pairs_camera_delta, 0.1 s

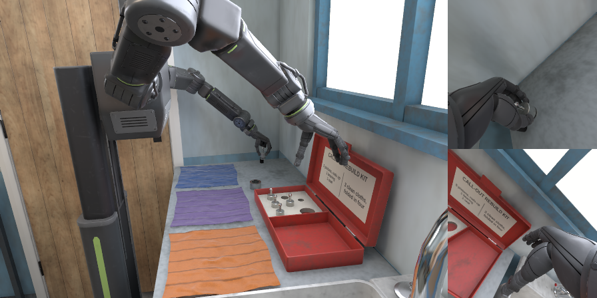R 217 27 678, 5 96 29, 99 -7 8, 81, tips 13 -10 103, 18 89 104, 3 90 105, -11 90 102, -24 88 86. L 193 21 1460, 5 96 29, -99 8 -8, 20, tips 13 -22 104, 20 -53 105, 5 -55 105, -8 -36 47, -18 -35 43. Base. Camera 514, -5 -96 -28

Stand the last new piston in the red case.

R: position x=+0 y=+0 z=+0 rotation rx=+0.0 ry=+0.0 rz=-0.1 | L: position x=-1 y=-27 z=-18 rotation rx=-0.1 ry=+0.0 rz=+0.1 grip=-15 thumb thumb_x=+2 thumb_y=-18 thumb_z=-5 index index_x=-2 index_y=+10 index_z=-3 middle middle_x=-1 middle_y=+8 middle_z=-3 ring ring_x=+0 ring_y=+1 ring_z=+0 little little_x=+0 little_y=+0 little_z=+0
